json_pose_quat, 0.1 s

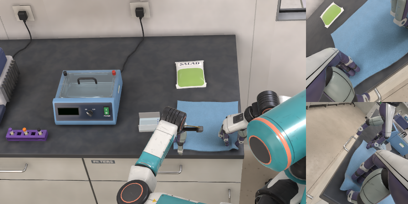R 432 -157 16, 4 3 -100, 72 69 5, 21, tips 15 27 122, 21 62 123, 4 64 123, -12 61 120, -27 66 108. L 543 -14 23, -16 17 -97, -67 70 23, 50, tips 15 -15 122, 21 -80 123, 4 -79 122, -12 -81 120, -28 -83 106. Camera -269 671 1392, 56 -40 -73, -65 -75 -9
{"right": {"position": [0.432, -0.157, 0.016], "rotation": [0.010, 0.394, 0.919, 0.023], "gripper": 0.021, "thumb": [0.015, 0.027, 0.122], "index": [0.021, 0.062, 0.123], "middle": [0.004, 0.064, 0.123], "ring": [-0.012, 0.061, 0.120], "little": [-0.027, 0.066, 0.108]}, "left": {"position": [0.543, -0.014, 0.023], "rotation": [0.044, 0.371, -0.921, -0.108], "gripper": 0.050, "thumb": [0.015, -0.015, 0.122], "index": [0.021, -0.080, 0.123], "middle": [0.004, -0.079, 0.122], "ring": [-0.012, -0.081, 0.120], "little": [-0.028, -0.083, 0.106]}}

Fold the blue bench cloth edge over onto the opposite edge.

{"right": {"position": [0.435, -0.155, 0.015], "rotation": [0.010, 0.395, 0.918, 0.023], "gripper": 0.013, "thumb": [0.015, 0.031, 0.122], "index": [0.021, 0.059, 0.122], "middle": [0.004, 0.059, 0.123], "ring": [-0.012, 0.055, 0.120], "little": [-0.027, 0.060, 0.108]}, "left": {"position": [0.543, -0.013, 0.021], "rotation": [0.046, 0.371, -0.921, -0.111], "gripper": 0.051, "index": [0.021, -0.081, 0.123], "middle": [0.003, -0.082, 0.123], "little": [-0.028, -0.082, 0.107]}}
